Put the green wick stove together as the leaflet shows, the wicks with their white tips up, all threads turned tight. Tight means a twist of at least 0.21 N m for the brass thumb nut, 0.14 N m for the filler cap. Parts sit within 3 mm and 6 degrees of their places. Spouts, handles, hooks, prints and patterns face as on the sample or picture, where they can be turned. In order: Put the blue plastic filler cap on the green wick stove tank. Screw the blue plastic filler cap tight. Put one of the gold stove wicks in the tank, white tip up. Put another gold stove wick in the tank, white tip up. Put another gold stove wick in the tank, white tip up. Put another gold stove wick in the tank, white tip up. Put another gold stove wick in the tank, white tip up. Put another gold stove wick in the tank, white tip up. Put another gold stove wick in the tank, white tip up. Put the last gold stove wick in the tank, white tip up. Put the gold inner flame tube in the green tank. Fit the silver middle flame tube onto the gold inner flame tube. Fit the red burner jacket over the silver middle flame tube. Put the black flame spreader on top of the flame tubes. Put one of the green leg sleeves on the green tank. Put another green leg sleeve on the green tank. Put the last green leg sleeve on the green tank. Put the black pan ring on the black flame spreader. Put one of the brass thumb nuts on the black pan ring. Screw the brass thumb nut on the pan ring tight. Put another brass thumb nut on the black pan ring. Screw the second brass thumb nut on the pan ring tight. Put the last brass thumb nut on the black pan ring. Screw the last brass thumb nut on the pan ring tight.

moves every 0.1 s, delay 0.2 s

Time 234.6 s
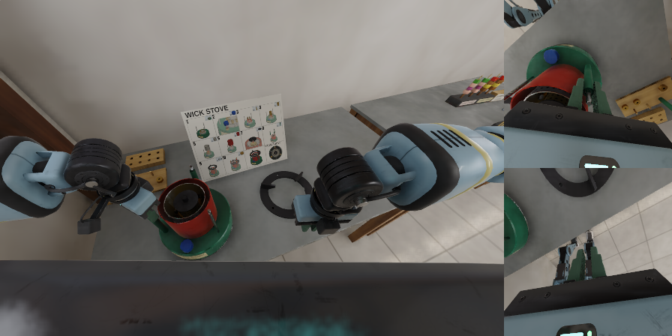C549 R534607291499600501600501505012e612542292 L430610302498600500411498545017e362549267

hold
hold
L501500500500500500511
L501500501
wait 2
L500498500
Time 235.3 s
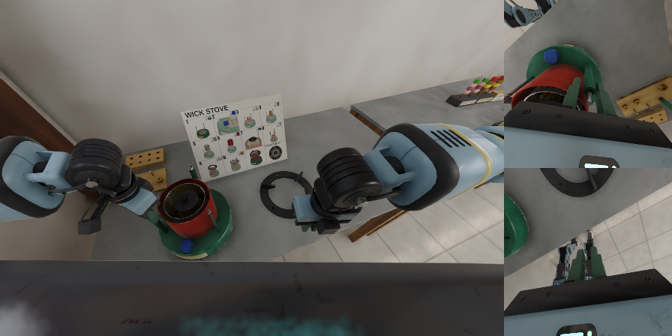C549 R534607291499600501600501505012e612542292 L430610302498600500411498545028e362549267

L500493500
L500485500
L500476500
L499470501
L497468502
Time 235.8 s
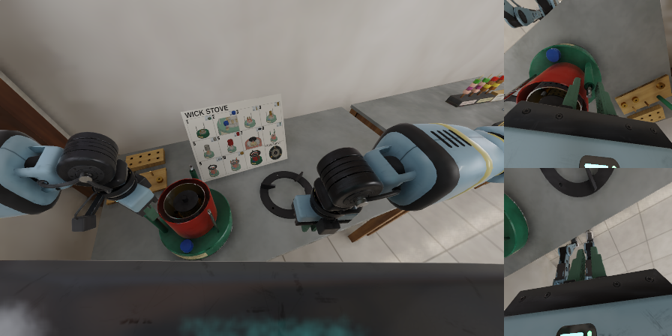C549 R534607291499600501600501505012e612542292 L430606302498600500411498545028e362548267

L492470507500496499500
L481475515500487499500
L470482523500480500500
L464490529500478500500
L461497531500478500500
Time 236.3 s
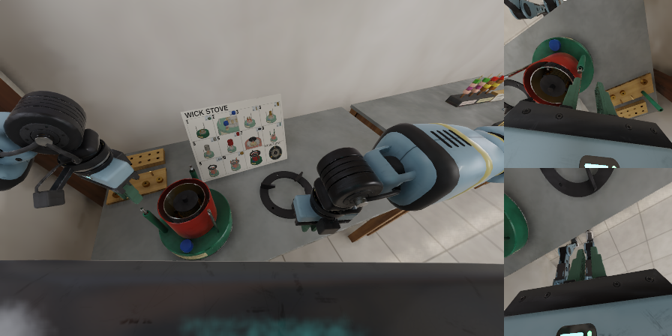C549 R534607291499600501600501505012e612542292 L424590307499600501405499533028e360543264

L460502532500476500500
L461506532500474500500e499498498
L461509532501473500500
L461510531501474501500
L462512531501475501500
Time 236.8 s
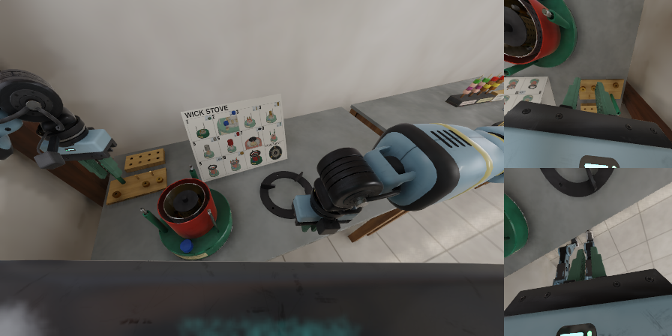C549 R534606291499600501600501505012e612542292 L403590324500600500401500487028e359542261

L463515531501475500500
L463517530500475500500
L463519530500476500500
L464522530501477501500
L465523529501478501500
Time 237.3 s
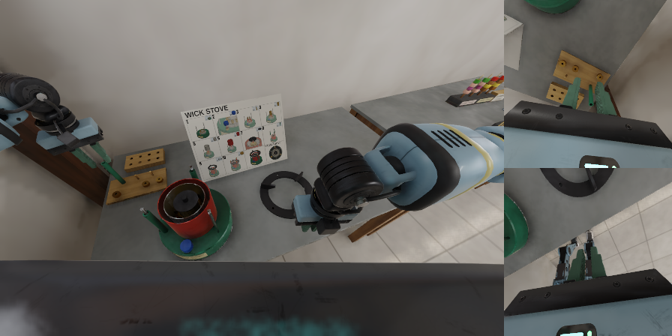C549 R534606291499600501600501505012e612542292 L382598340500600500418500442028e361544265

L467524527500479501500
L470523525501481500500
L476521521501484500500
L482516516501488501500
L489511510501493501500
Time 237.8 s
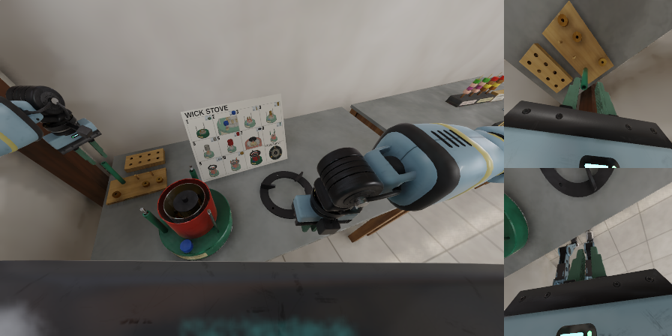C549 R534606290499600501600501505012e612542292 L364610355500600500447500415028e368548277

L494506506500496501500
hold
L500501501500500500500
hold
hold
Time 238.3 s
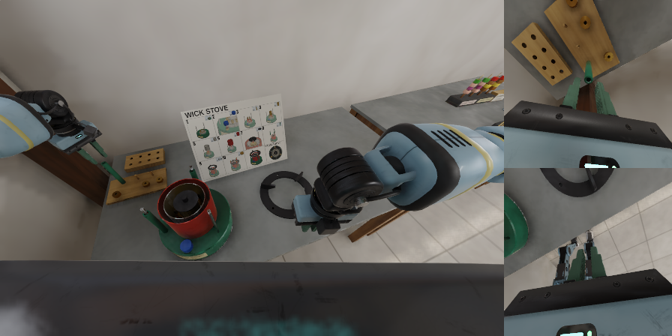C549 R534606291499600501600501505012e612542292 L360614359499600500456500410028e374551283

hold
L500505500
L500510500
L500514500
L499515500
L499516500
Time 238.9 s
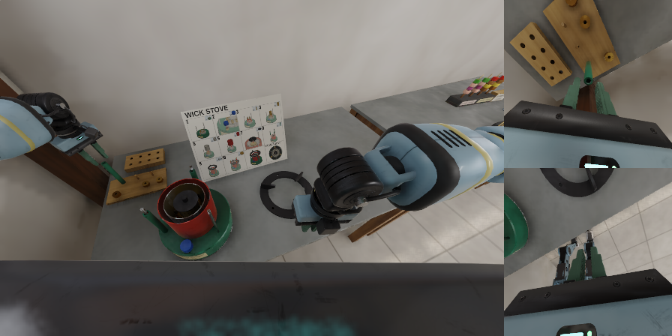C549 R534606291499600501600501505012e612542292 L359616359499600500456500410028e374552283

L500516500
L501513500
L500509500
L500504500
L500501500
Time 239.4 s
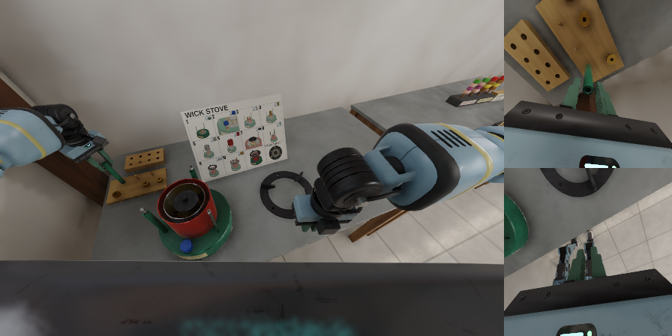C549 R534606291499600501600501505012e612542292 L359624359500600500456500410028e375556284

L500500500500500500481
hold
hold
hold
hold
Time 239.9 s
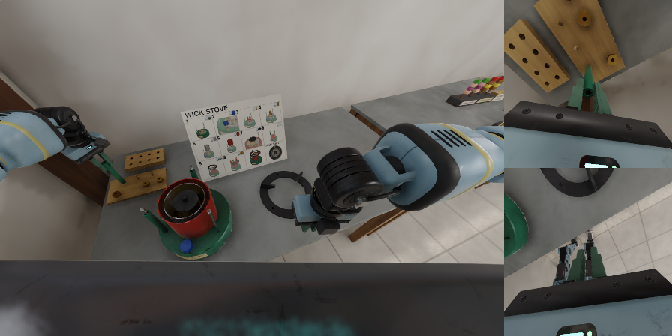C549 R534606291499600501600501505012e612542292 L359625359500600500456500410018e376556284

hold
L500493500
L500485500
L500477500
L501473499
L504473497
L510476495
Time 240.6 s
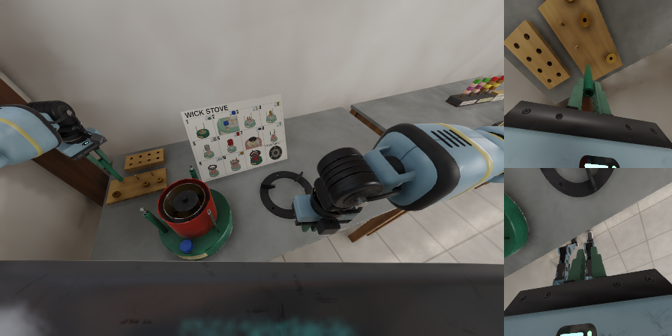C549 R534606291499600501600501505012e612542292 L359619359499600500456500410017e374553283

L523477489e487486485
L534476483
L541477478
L544480476
L546479477
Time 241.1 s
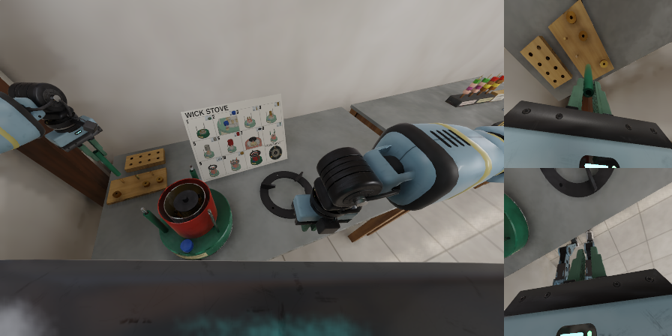C549 R534607291499600501600501505012e612542292 L369606355499600501456501410017e368547277

L546478477
L546479477
L546479477499500500500
L546479477
L546479477
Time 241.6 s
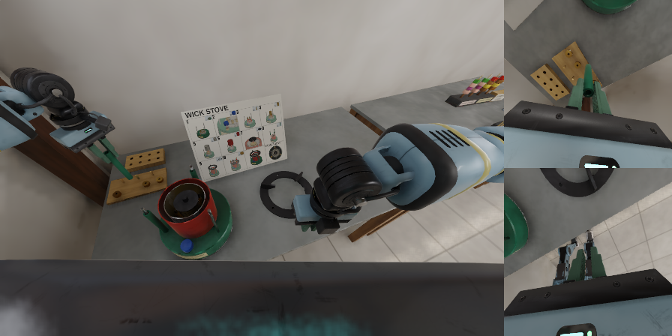C549 R534607291499600501600501505012e612542292 L393594342499600501456501410017e363544270

L546479477e505490508
L546479477
L546479477
L546479478499501499500
L545479477
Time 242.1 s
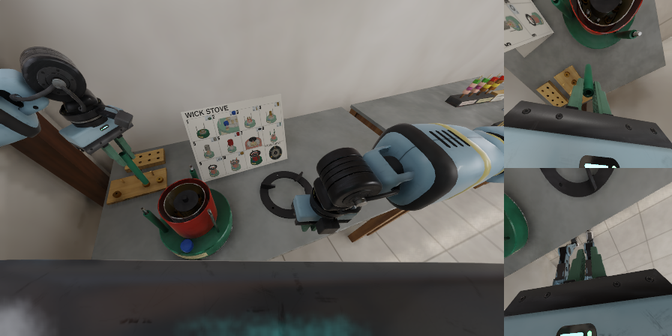C549 R534607291499600501600501505012e612542292 L418583329499600501456500410017e365540273

L546479477499500500500e518485522
L546479477
L545479477
L545478477
L545479478
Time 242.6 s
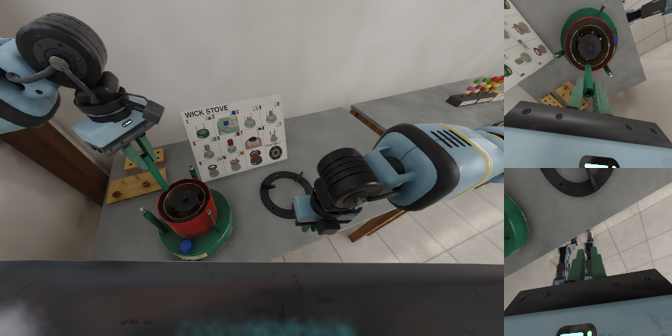C549 R534606290499600501600501505012e612542292 L442571315499600500456500410017e375532283

L543481479
L539484480e532480517
L531490484e526484512
L524497488e519491509
L513505493
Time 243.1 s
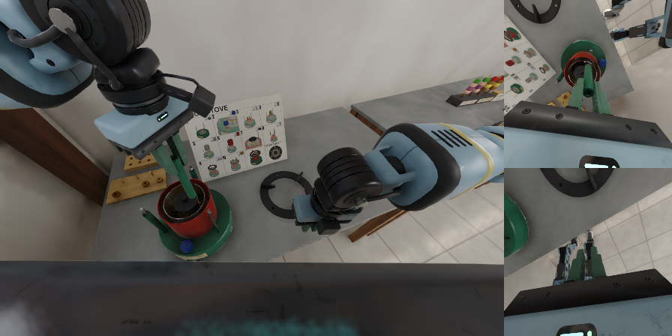C549 R534606290499600501600501505012e612542292 L466560303499600501456500410017e391522295

L505508498
L500506500
hold
hold
hold
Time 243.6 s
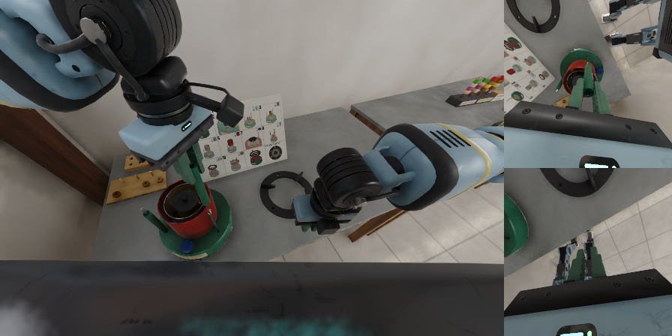C549 R534607291499600501600501505012e612542292 L473562300499600500455500410017e397521298

hold
L499504501
L499510502
L499516502
L499519501
L499515500
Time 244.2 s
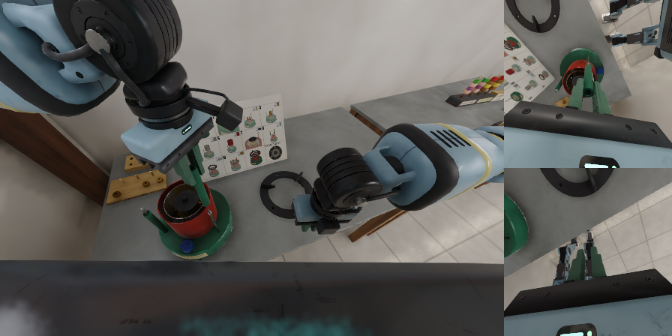C549 R534607291499600501600501505012e612542292 L472564300499600501455500410017e397523298

L499509500
L500505500
hold
hold
hold
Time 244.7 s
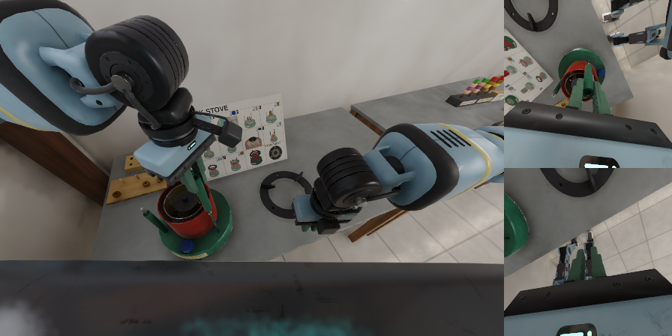C549 R534607291499600501600501505012e612542292 L472571301499600500456500410017e396527299

L500499500
hold
L500500500
L500503500
L500505500
L500506500
L500506500
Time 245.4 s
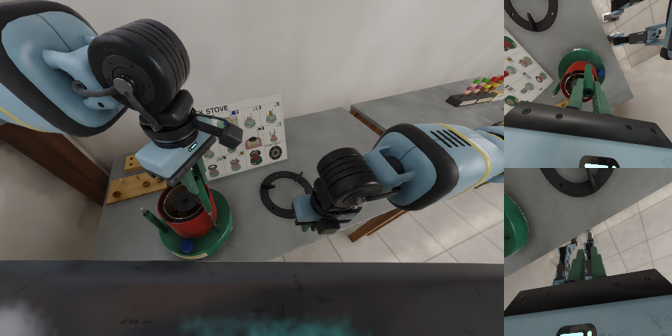C549 R534607291499600501600501505012e612542292 L472572301499600500455500410017e396527299

L500506500
L500506500
L500504500
hold
hold
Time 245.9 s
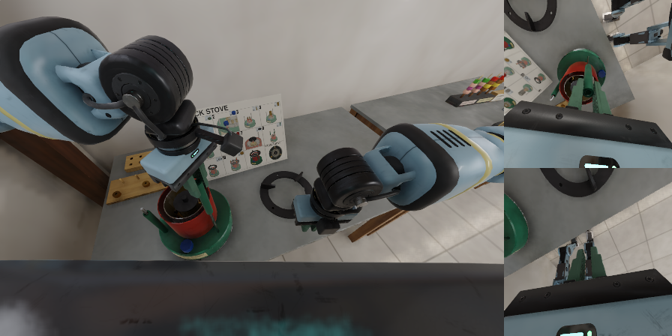C549 R534607291499600501600501505012e612542292 L472575300499600500455500410017e396529299

L500501500
L500507500
L500515501
L500527501
L500538501
L500543501
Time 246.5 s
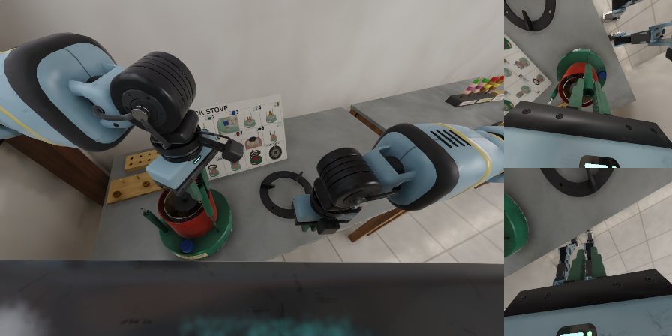C549 R534607291499600501600501505012e612542292 L472580301499600500455500411017e395531300

L501544501
L501541502
L501535502
L501526502
L501518502
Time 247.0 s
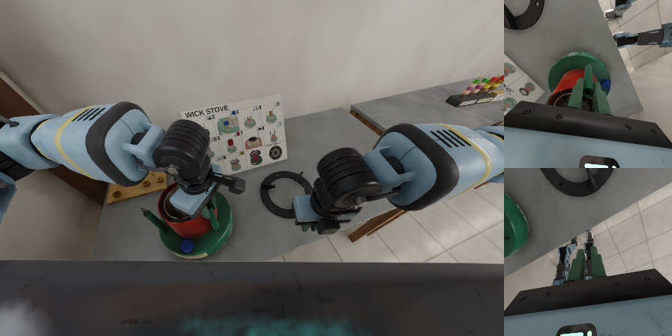C549 R534607291499600501600501505012e612542292 L472602301499600500455500411017e395544301

L501512502
L500509502
hold
L501501502
hold
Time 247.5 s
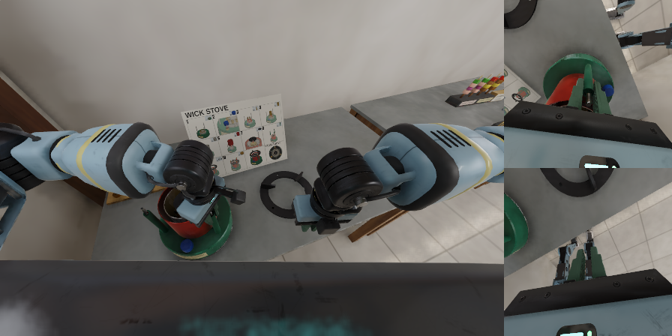C549 R534607291499600501600501505012e612542292 L472611300499600500455500411017e395550300

hold
L501499502500500500511
L501498502
L501493501
L500487500
L500480499
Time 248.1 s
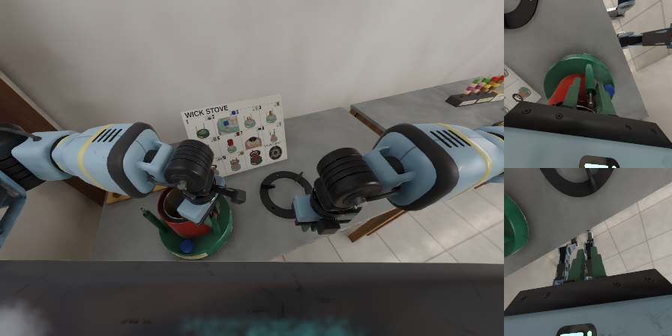C549 R534607291499600501600501505012e612542292 L472610301499600500455500411028e395550300

L500478500500499501540
L505484502500499501540
L511494504499497500534
L518504506500488500500
L524511508500479500500
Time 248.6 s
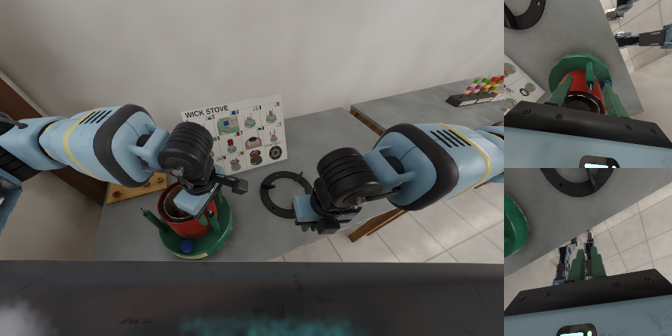C549 R534607291499600501600501505012e612542292 L474602301499600500456500410064e396546301

L530517513500476500500
L534521518501475500500
L533521520501474500500
L529520521500472500500e529510507
L528522525501468500500
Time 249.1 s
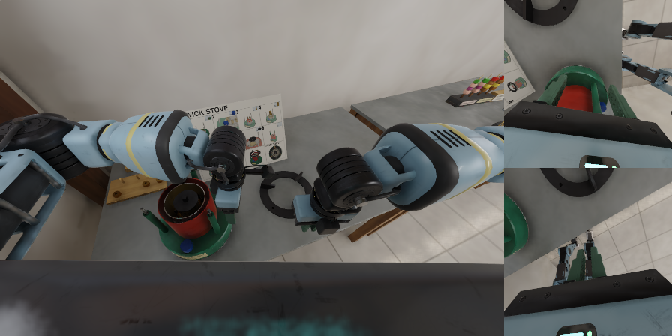C549 R534607291499600501600501505012e612542292 L489610308499600500495500400076e410550307

L529525530501465500500
L528527533501464499500
L526527535501465499500
L523526537501466500500
L521525539501466500500
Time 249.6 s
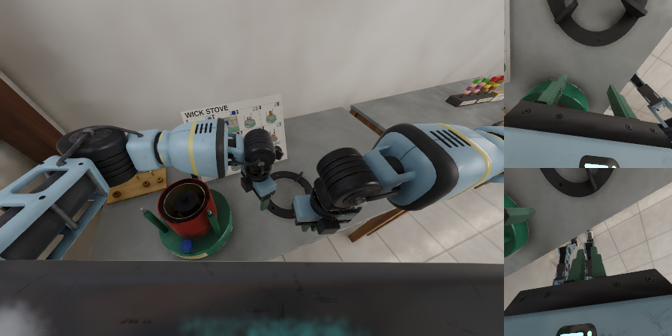C549 R534607291499600501600501505012e612542292 L504623323499600500555501417076e428558309

L517524540501467500500
L513523539501470500500
L509519534501476500500
L507515528501481499500
L504510519501487499500
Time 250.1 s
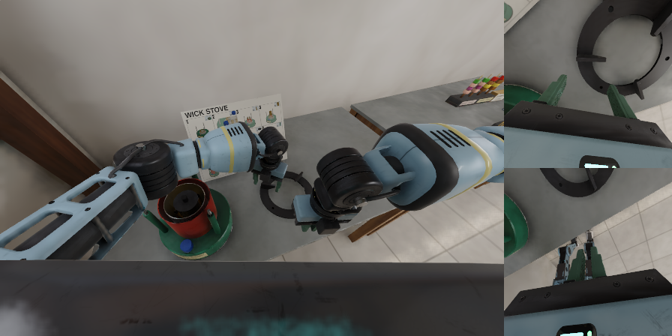C549 R534607291499600501600501505012e612542292 L514636344498600500593501463076e447566307

L502506512501492500500
L501502506
hold
hold
hold
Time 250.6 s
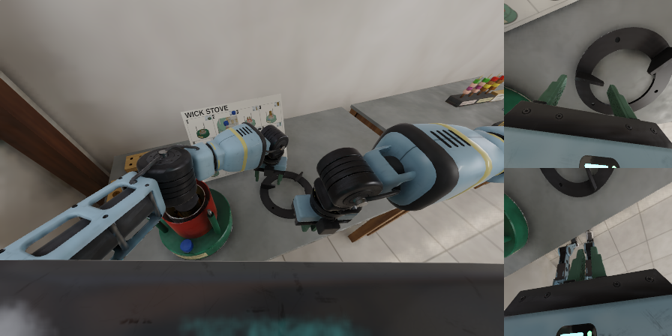C549 R534607291499600501600501505012e612542292 L516640351499600500598501480076e457568304

hold
L501505500500502500500
L502510499501503500500
L502515498
L501516499500501500500
L500513500
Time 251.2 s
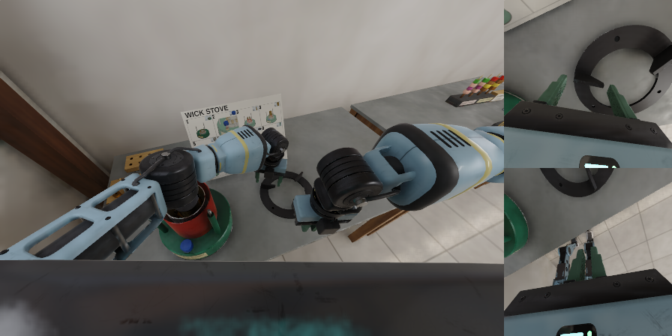C549 R534607291499600501600501505012e612542292 L516643351499600501597501477076e458569304

L501509500
L500505501
hold
hold
L500500499500500500470
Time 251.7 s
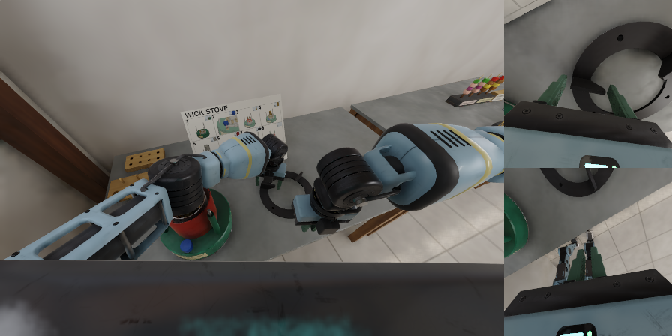C549 R534607291499600501600501505012e612542292 L516648351499600501597501476076e461572302

hold
hold
hold
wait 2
L500493501
L499484500
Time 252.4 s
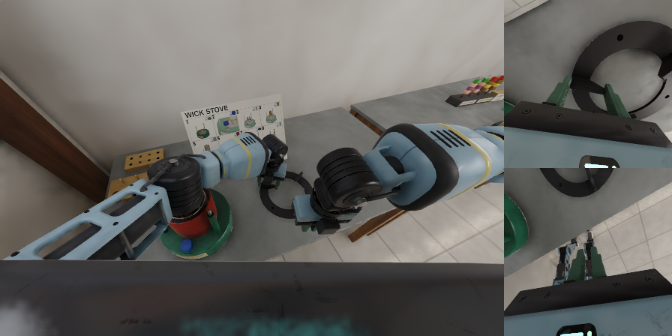C549 R534607291499600501600501505012e612542292 L516648351499600501597501476060e461572302

L496469499
L490457498500500498500
L482451497500502498500
L475451494499503498500
L469455493499504499500
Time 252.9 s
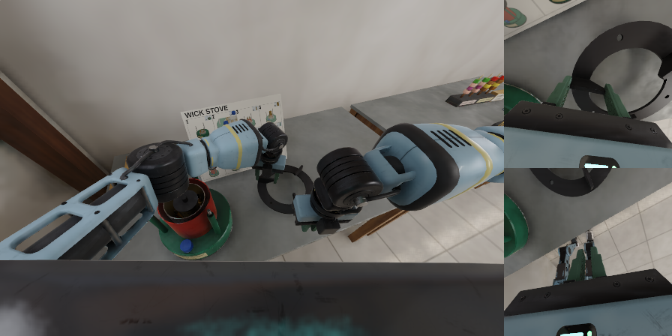C549 R534607291499600501600501505012e612542292 L513633350498600502597502476060e453566306

L465457492499504499500
L463460491499504499500
L460462491500504499500
L458463491500504499500
L457465491499504499500
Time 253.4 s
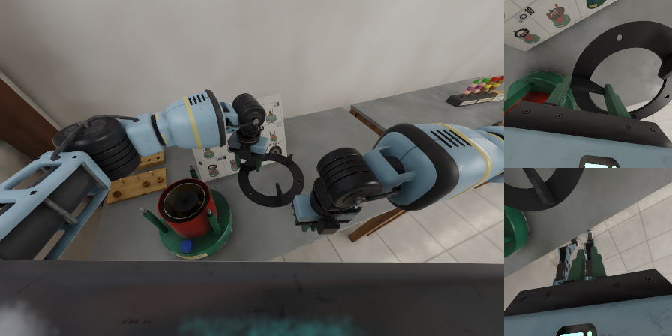C549 R534607291499600501600501505012e612542292 L495611346498600501595502468060e429554310

L457466491499505499500
L456467490499505499500
L455468490499505499500
L454470490499506499500
L454472490500505498500
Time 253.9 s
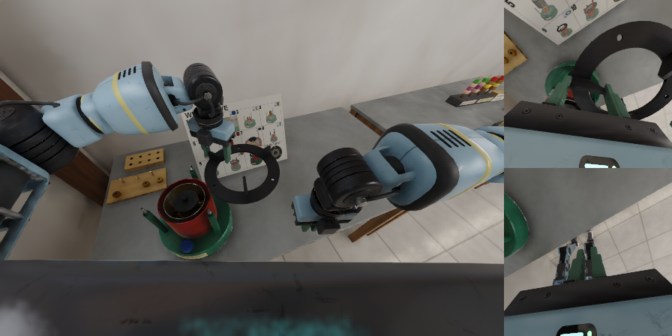C549 R534607291499600501600501505012e612542292 L471593342498600501591502460060e406546305

L452474490500505499500
L452479490499505499500
L455486490499504499500
L462494491500504499500e472497476
L472501494500503499500e479499480
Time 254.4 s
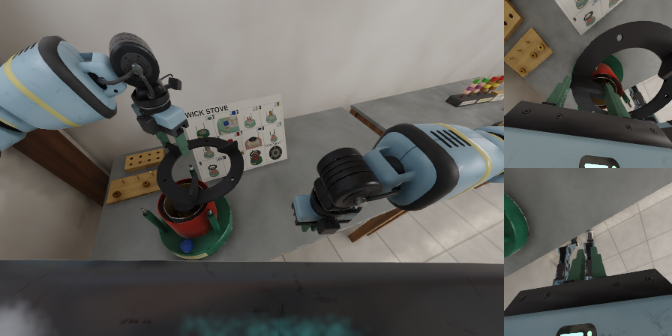C549 R534607291499600501600501505012e612542292 L445580336499600501587502450060e385541294

L484506496
L495508499
L499506500
L500501500499500498500
hold
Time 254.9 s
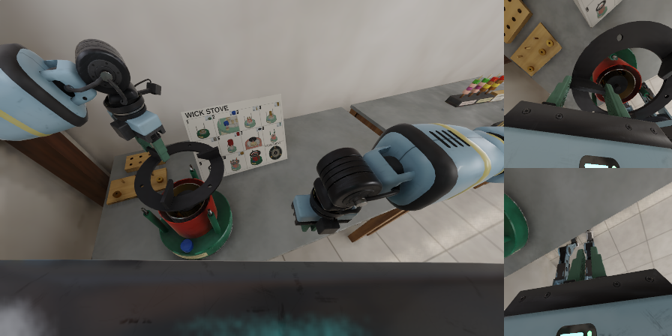C549 R534607291499600501600501505012e612542292 L434583334498600502585502447060e376541286

hold
hold
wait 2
L501500495
L500501490499501499500
L499504483499502499500
